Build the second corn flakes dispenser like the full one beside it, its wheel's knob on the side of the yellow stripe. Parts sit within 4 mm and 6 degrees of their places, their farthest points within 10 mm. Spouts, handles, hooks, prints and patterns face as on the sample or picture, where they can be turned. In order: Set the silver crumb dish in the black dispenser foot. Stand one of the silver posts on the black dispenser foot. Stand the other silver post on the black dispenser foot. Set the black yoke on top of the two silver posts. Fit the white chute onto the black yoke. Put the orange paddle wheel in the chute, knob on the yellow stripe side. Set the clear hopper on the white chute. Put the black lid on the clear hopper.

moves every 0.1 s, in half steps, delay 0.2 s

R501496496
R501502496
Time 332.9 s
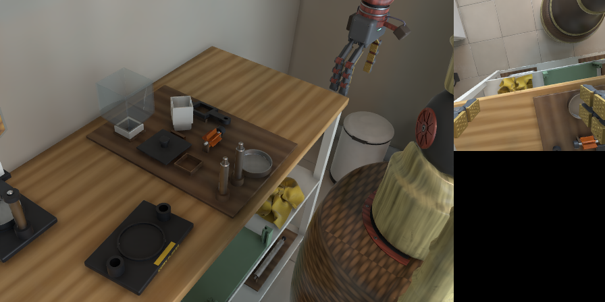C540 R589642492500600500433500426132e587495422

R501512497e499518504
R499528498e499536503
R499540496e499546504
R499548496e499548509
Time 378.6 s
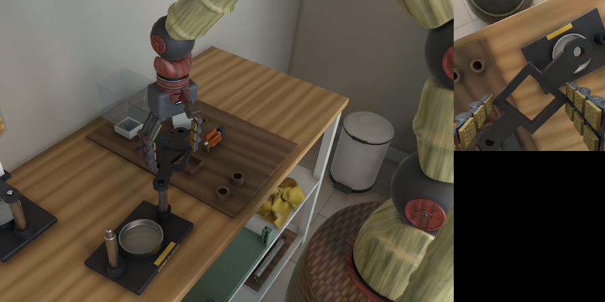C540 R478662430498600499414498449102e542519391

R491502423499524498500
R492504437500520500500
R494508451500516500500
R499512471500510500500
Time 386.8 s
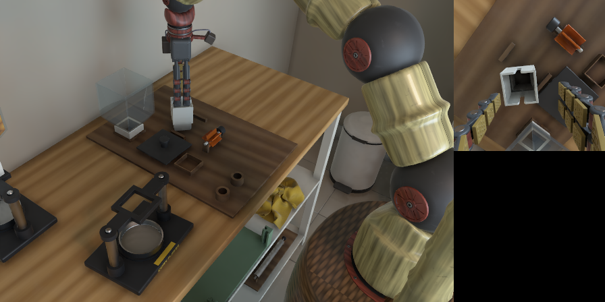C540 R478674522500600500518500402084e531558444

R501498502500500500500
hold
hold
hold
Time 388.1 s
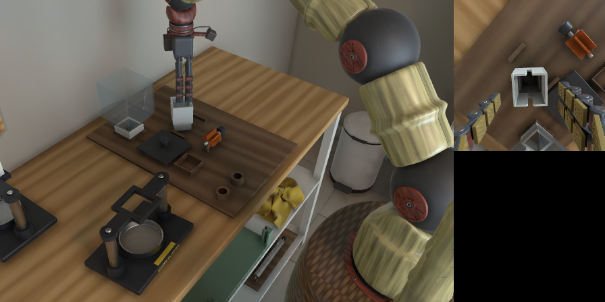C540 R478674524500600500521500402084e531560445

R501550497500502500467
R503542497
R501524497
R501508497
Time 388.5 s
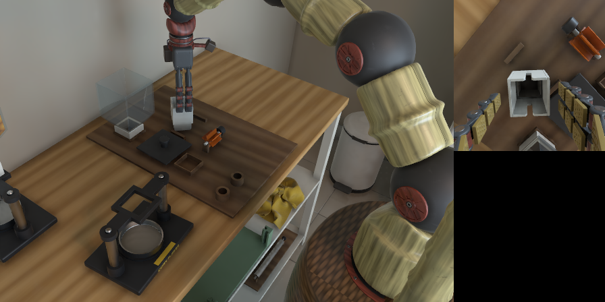C540 R478685524500600499520499402084e530566447

hold
hold
hold
hold
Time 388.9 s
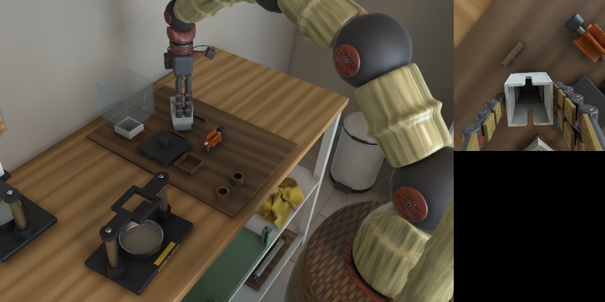C540 R478688524500600500520500402060e530567448

R501482497
R501466497
R501450497
R501444491
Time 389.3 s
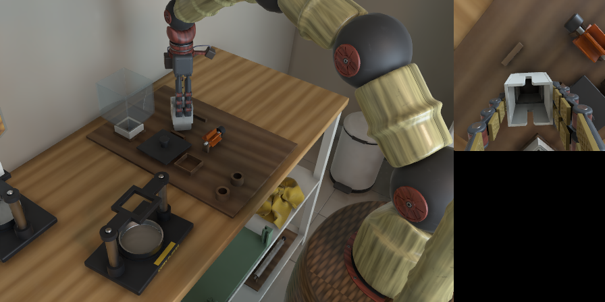C540 R478686524500600500520500402059e530565447

R497440472502504499500
R495442447500508500500
R493452420500514500500
R491462402500518500500
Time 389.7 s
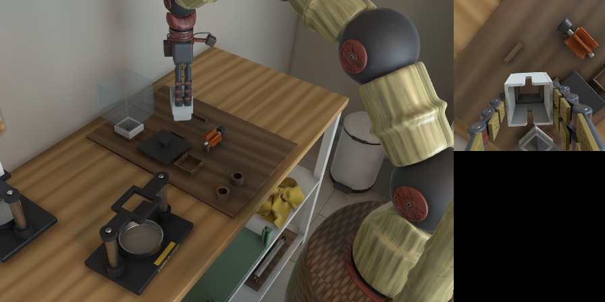C540 R478675520500600500518500402059e532555441

R492472393499518498500
R490470394497518499500
R490468394497518499500
R491464396498518501500
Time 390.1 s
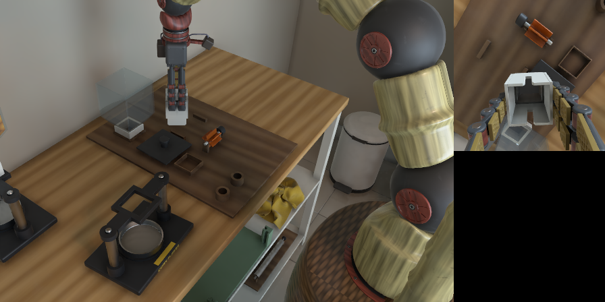C540 R475667497500600501503501400059e532541428

R489458398498518501500
R490456400497518499500
R490452400497518499500
R491452402498518501500
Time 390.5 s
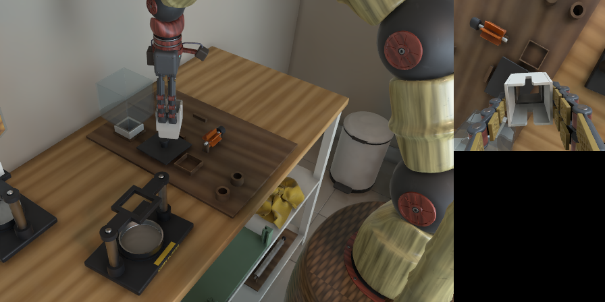C540 R473659475500600501489501401059e535530413

R489452403498518501500
R489452403497518499500
R489452403497516499500
R489454403498516501500
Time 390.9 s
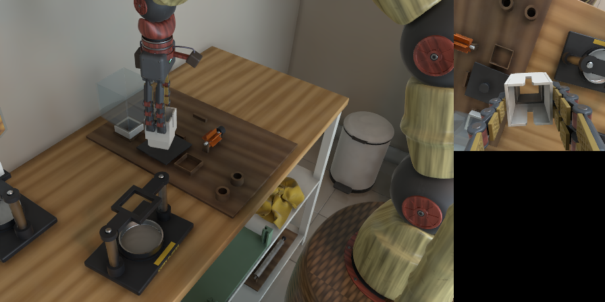C540 R470651456500600501478501403059e539521400

R488456401498518501500
R488458401497518499500
R486464399497518499500
R486476401498518501500
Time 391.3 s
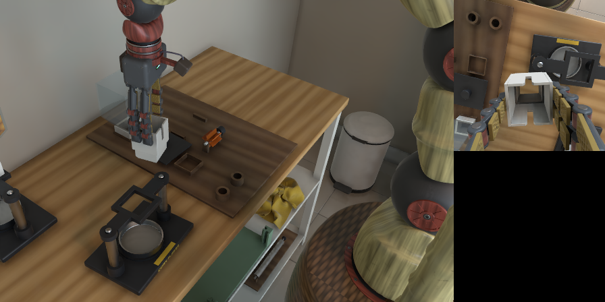C540 R467641431500600501464501407059e544515388

R489502415498516501500
R493528433498512501500
R496548463
R498550488498502501500
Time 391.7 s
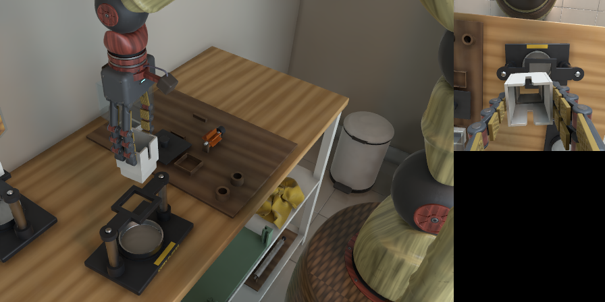C540 R464641412500600501453501412059e544513380

R502540499
R503524501
R506510498
R506500498
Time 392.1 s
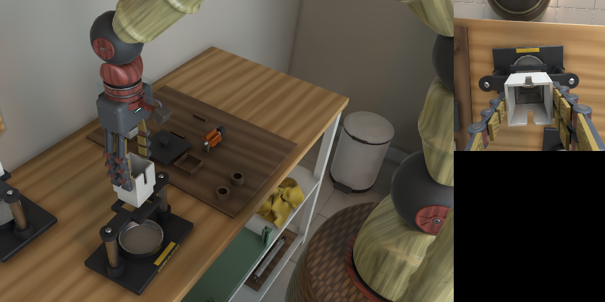C540 R463651411500600500452500412059e540516382

hold
hold
hold
hold
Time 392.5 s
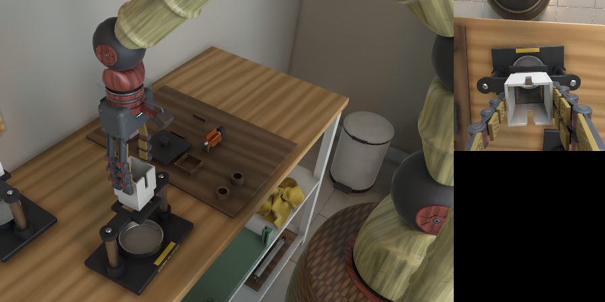C540 R463651411500600500452500412059e540516382

R503498501
R503498503
hold
hold
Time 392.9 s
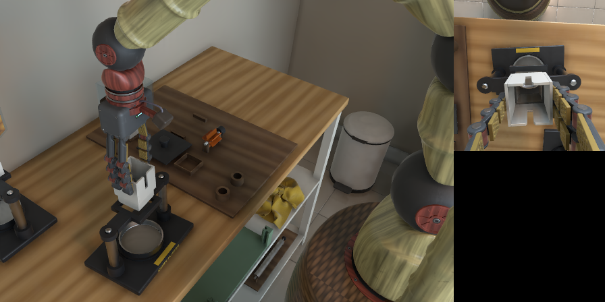C540 R463652411500600500452500412059e540517382

R504496501
hold
R504498501
R504502501500502500500
R504506499498502501500
R502506499
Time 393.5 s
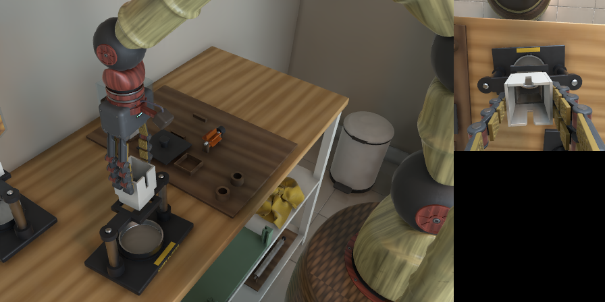C540 R463652411500600500452500412059e540517382

R503506501
R504506501
R504506499
R504506499
